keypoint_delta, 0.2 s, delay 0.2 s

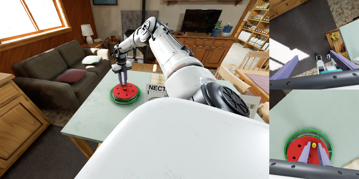R -86 471 634, 0 100 -1, 84 0 54, 27. L -431 117 -56, 0 100 0, 47 0 88, 128. Base. Head -62 40. Camera 526, 0 64 77, 100 0 0

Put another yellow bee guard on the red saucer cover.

R501484500 L500500500 B500500500 E500500
